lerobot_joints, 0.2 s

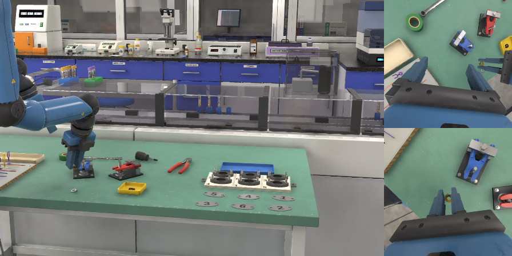R joints -15 -2 91 22 -84 105, 406 -39 73, -1 39 -92, 100 -2 -2, 19. L joints -15 -16 121 2 -82 -171, 405 121 169, 37 -14 -92, -12 -99 10, 94. Torso joints 761. Camera -504 -1473 572, 70 68 -22, 70 -71 1
{"right_j1.pos": -15.3, "right_j2.pos": -2.1, "right_j3.pos": 91.1, "right_j4.pos": 22.4, "right_j5.pos": -83.8, "right_j6.pos": 104.9, "right_grip.pos": 20, "left_j1.pos": -14.8, "left_j2.pos": -16.1, "left_j3.pos": 121.5, "left_j4.pos": 2.2, "left_j5.pos": -82.4, "left_j6.pos": -171.1, "left_grip.pos": 100, "t1.pos": 760.9}

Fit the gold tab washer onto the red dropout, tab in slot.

{"right_j1.pos": -13.8, "right_j2.pos": 3.1, "right_j3.pos": 86.8, "right_j4.pos": 21.5, "right_j5.pos": -88.2, "right_j6.pos": 95.5, "right_grip.pos": 11, "left_j1.pos": -14.8, "left_j2.pos": -16.1, "left_j3.pos": 121.5, "left_j4.pos": 2.2, "left_j5.pos": -82.4, "left_j6.pos": -171.1, "left_grip.pos": 100, "t1.pos": 761.0}
